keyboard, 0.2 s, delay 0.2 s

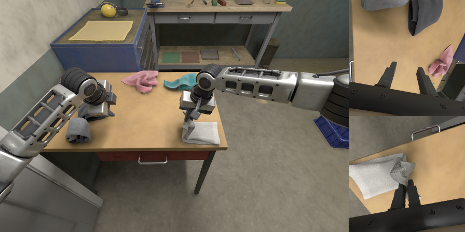R 56 458 388, -21 97 10, -98 -21 5, 8. L -238 421 413, -1 88 47, -1 -47 88, 46. Base. Head 0 49. Camera 1347, 0 75 66, 100 0 0

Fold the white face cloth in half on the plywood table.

R> d21 f3 s1 j6 x3
